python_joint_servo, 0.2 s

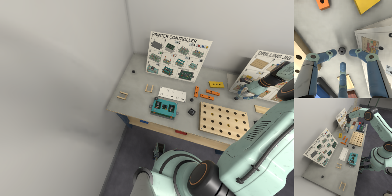R joints 31 52 64 5 59 17, 540 -329 50, 0 1 -100, 64 -77 -1, 38, tips 0 -27 147, 24 13 146, -23 13 147. Torso joints 288. Base. Camera 32 227 669, 44 13 -89, 28 -96 0
arm.servo_j([0.538, 0.907, 1.110, 0.084, 1.023, 0.297])
arm.gripper.move(0.038)
arm.move_thumb(0.000, -0.027, 0.147)
arm.move_index(0.024, 0.013, 0.146)
arm.move_middle(-0.023, 0.013, 0.147)
torso.move(0.288)
base.move(0.000, 0.000, 0.000)

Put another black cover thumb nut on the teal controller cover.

arm.servo_j([0.537, 0.910, 1.119, 0.084, 1.011, 0.296])
arm.move_index(0.023, 0.013, 0.146)
arm.move_middle(-0.023, 0.014, 0.147)
